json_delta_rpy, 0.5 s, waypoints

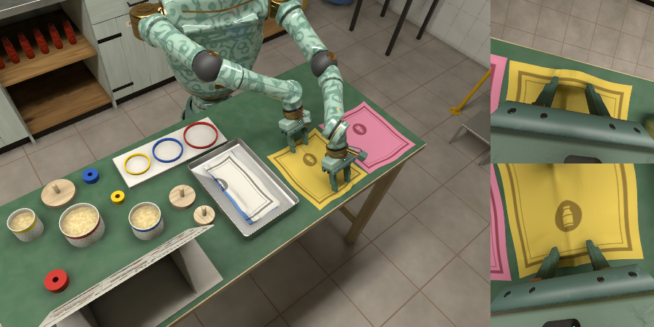R 535 163 856, 40 13 -91, 30 -95 0, 52. L 732 224 856, 40 12 -91, 30 -96 0, 52. Base. Camera 1271 -388 1905, -55 26 -80, 36 93 5

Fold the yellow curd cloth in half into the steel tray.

{"right": {"position": {"x": -0.2, "y": -0.8, "z": -3.5}, "rotation": {"roll": -0.7, "pitch": -0.1, "yaw": 0.0}, "grip": 0.41}, "left": {"position": {"x": -0.2, "y": -0.5, "z": -4.7}, "rotation": {"roll": -0.1, "pitch": 0.1, "yaw": 0.0}, "grip": 0.41}}
